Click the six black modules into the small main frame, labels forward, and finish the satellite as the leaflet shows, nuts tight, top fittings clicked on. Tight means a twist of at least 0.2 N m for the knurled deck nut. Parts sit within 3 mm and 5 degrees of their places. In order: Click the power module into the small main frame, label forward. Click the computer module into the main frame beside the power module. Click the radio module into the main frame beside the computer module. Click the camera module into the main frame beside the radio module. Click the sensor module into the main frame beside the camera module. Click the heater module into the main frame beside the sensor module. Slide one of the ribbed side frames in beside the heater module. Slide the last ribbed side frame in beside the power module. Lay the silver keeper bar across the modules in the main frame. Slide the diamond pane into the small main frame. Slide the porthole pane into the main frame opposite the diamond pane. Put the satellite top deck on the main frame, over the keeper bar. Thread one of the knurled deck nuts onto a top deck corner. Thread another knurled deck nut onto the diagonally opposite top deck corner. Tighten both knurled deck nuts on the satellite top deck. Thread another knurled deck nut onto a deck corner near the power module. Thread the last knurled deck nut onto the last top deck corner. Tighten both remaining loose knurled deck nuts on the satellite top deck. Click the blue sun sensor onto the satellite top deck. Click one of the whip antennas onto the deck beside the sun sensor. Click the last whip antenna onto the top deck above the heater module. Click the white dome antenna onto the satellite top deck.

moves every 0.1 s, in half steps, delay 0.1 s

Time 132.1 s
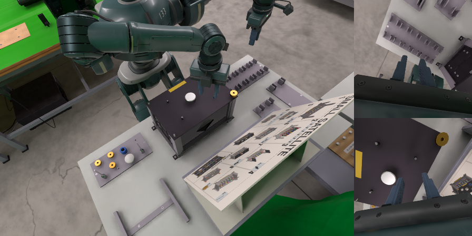C558 R509635355501600500598499478041e435560336 L565635421500600500441500420027e569597494

R402516473500426502500
R404516473500426502500
R402518473500424502500
R402518473500424502500
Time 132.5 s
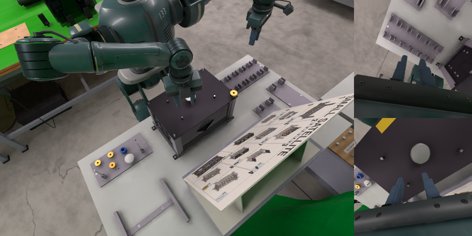C558 R491638349501600500597499526041e421563328 L565635421500600500441500420027e569597494

R404516473500426502500e399532480
R404516473500426502500e396532490
R402516473500424502500
R402516473500426502500
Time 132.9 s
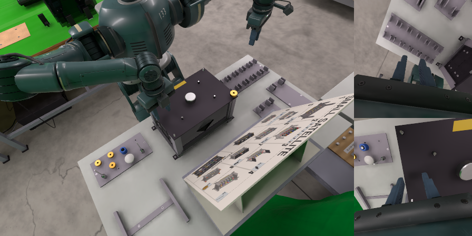C558 R468642342501600500563500578041e393572323 L565635421500600500441500420027e569597494

R404516473500426500500
R404516475500424500500
R404516475500424502500
R402516473500424502500
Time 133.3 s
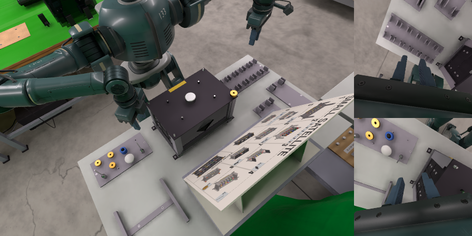C558 R447645336501600499513500599041e369586327 L565635421500600500441500420027e569597494

R402518473500424502500
R404522473500426502500
R406530473500426502500
R414550475500432502500
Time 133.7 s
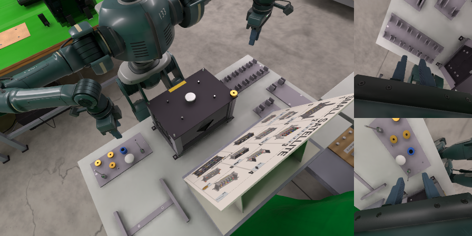C558 R427649329501600499460501592041e350603340 L565635421500600500441500420027e569597494

R421570478500438502500
R437592481500452502500
R453606486500464500500
R473600492500478500500
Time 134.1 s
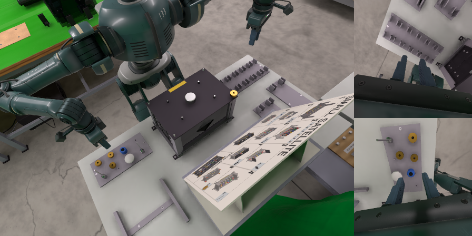C558 R412666325501600500427501568041e340614353 L565635421500600500441500420027e569597494

R486582495500490502500e496486500
R494556498e505482488
R498534500
R500516500
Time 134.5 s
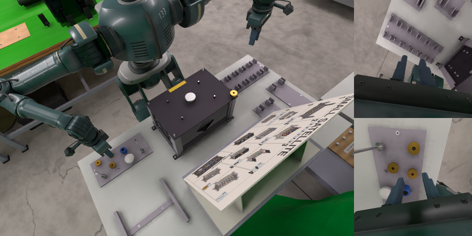C558 R409681324500600500422500562041e341611352 L565635421500600500441500420027e569597494

R500508500
R502504500
hold
hold
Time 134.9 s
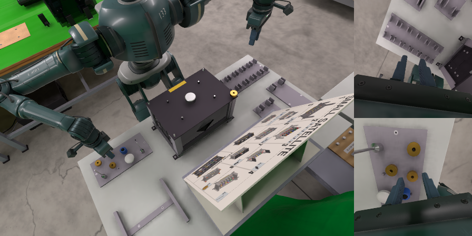C558 R409683324500600500422500562041e341611352 L565635421500600500441500420027e569597494

hold
R500510500498498498500
R500518498
R500524498
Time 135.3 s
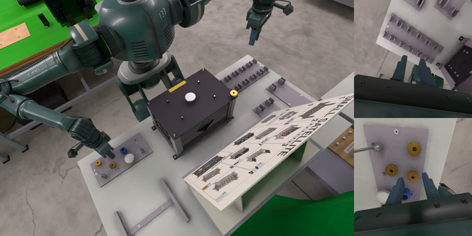C558 R409685324501600499421502562041e341611352 L565635421500600500441500420027e569597494

R500522500
R500514502
R500504500
hold
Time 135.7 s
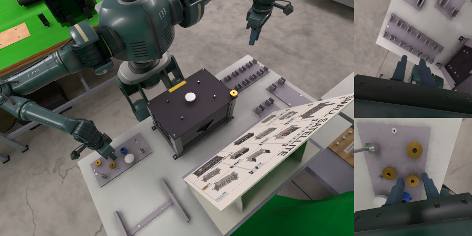C558 R409688324501600499421502562041e342611351 L565635421500600500441500420027e569597494

hold
R500500500500500500460 L500500500500500500515
hold
hold
hold
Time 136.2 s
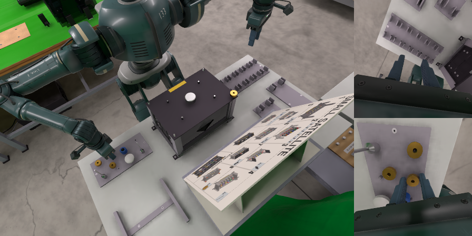C558 R410688324501600499421502562026e342611350 L565635421500600500441500420042e569597494

hold
hold
R500492500 L500494498
R500480500 L498482496500498500500
R502460500500498500500 L493478485500490500500
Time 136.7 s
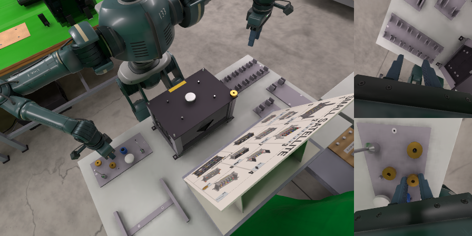C558 R410688324501600499421501562025e342611351 L565635421500600500441500420042e569597494

R504434502500494500500 L484486469500480500500
R510410507500486500500 L474496446500468500500
R519396513500472500500 L464500425500456500500
R529398520502456502500 L457502410500446500500e505422410
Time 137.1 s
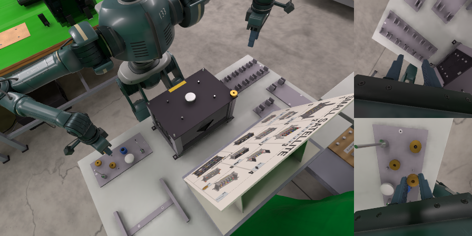C558 R411672325501600499417502556025e340611353 L561632412500600500456500410042e571585484

R540412527502440502500 L453504402500442500500e498422400
R550430534500426500500 L453504400500440500500e490432393
R555448536500416500500 L451504400498440500500e484446391
R560462535500410500500 L451504400498440500500e476452392
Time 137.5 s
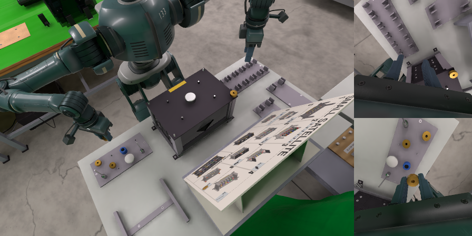C558 R419654331501600499401501512025e346606344 L552633392500600501497501400042e569571461

R564470531502408500500 L451504400498440500500
R566472531502408500500 L453508404498442500500
R566472535502410500500 L457514410498448500500
R565472541500408498500 L467530429498458502500
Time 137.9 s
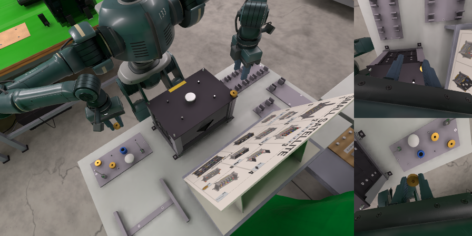C558 R433648339500600499415500447025e360598331 L542634371501600501539501408042e563564439

R561474545500408498500e573456457 L479550454498472502500
R559476549500408500500e577458460 L490554477498486500500
R554478552500410500500e581462466 L497540492
R552480552502412500500e580468470 L500524498500498500500
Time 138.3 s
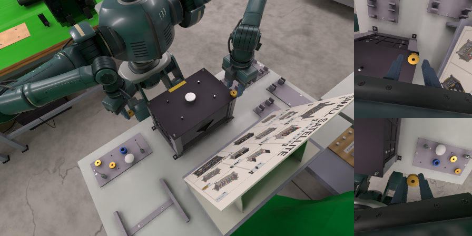C558 R444643348501600499460500409025e372591324 L538642363500600500554500416042e561566431

R551480548502414500500e580466478 L500512500
R545484537500426500500 L500506500
R536488527500442498500
R523500518502462498500
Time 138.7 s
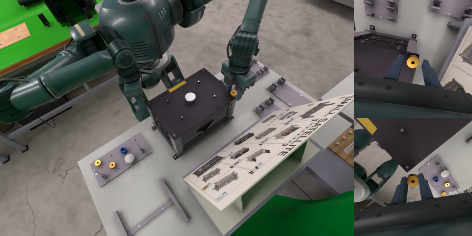C558 R455639359500600500525500403025e392584319 L538646363500600501555500416042e561567430

R511512509502482500500
R504516502500494500500
R500512500
R500506500
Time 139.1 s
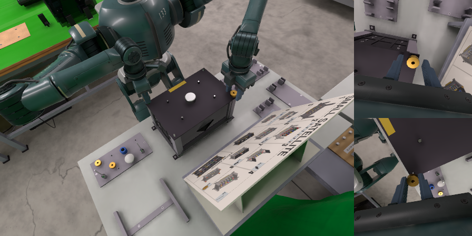C558 R457640360500600501538500407025e394585318 L538646363500600500555500416042e561567430

hold
hold
hold
R500504498500496500500 L502502500500500500460
R500510498500492500500 L502502500500500500460
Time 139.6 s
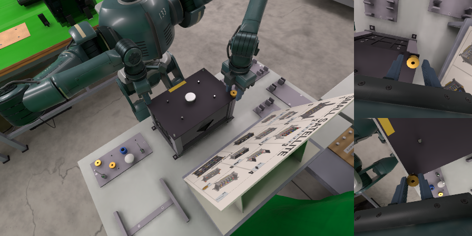C558 R458641360501600500538500407025e395585318 L538646363500600500555500416042e561567430

R500514498500492500500 L502502500500500500460
R500516500
R500514500500498500500 L500500502
R500512500500502500500 L500500502500504500500
